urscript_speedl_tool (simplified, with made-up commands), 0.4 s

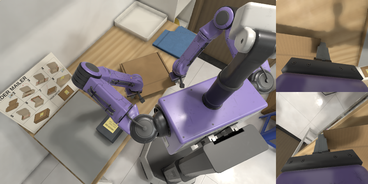R 239 1045 622, 4 99 16, -93 9 -35, 0. L -51 1046 508, -14 99 9, -92 -9 -38, 0. Base. Camera 1867, -1 89 46, 100 1 0

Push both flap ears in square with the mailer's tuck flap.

right: speedl(in_tool([-0.003, 0.000, 0.010, 0.01, -0.19, 0.02]), a=5)
right: rq_move(255)
left: speedl(in_tool([-0.004, -0.002, 0.007, 0.00, -0.18, -0.02]), a=5)
left: rq_move(254)
set_base([0.000, 0.000, 0.000])
